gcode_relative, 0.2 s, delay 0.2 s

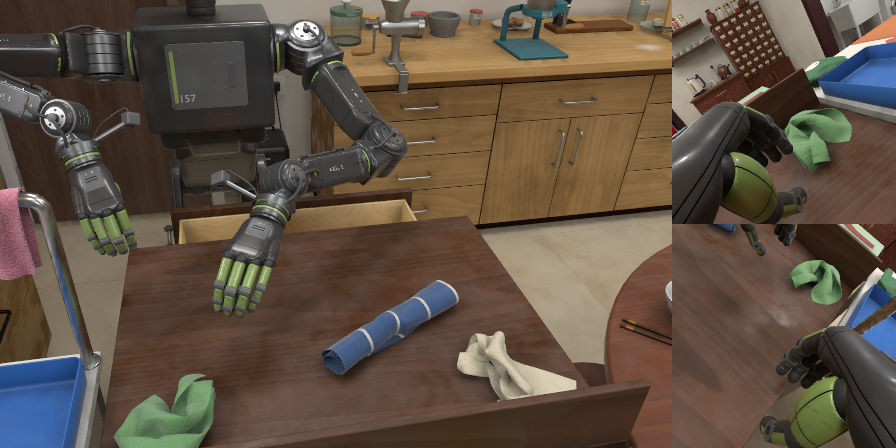R 433 -172 886, -6 15 -99, 96 27 -1, 44, tips 15 17 124, 21 76 125, 4 76 125, -13 77 121, -27 79 109. L 646 -1 885, 36 -34 -87, -84 29 -46, 35, tips 15 -22 124, 21 -72 125, 4 -72 125, -13 -73 121, -28 -75 109. Base. Camera 1383 11 1496, -82 17 -54, 20 98 1

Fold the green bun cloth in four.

T1 G91 G1 X0.0 Y-0.4 Z-0.1 A0.0 B0.0 C0.0 S44.3
T2 G91 G1 X6.9 Y-9.7 Z-2.9 A-0.5 B-0.2 C1.9 S35.1
